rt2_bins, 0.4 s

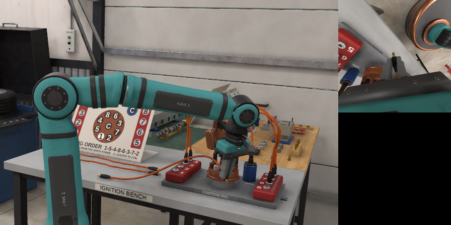R 382 -337 116, 10 20 -97, -91 42 0, 14. Base. Camera -795 -722 539, 87 45 -18, 46 -88 5

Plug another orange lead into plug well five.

0 158 73 131 196 91 73 255 128 128 128
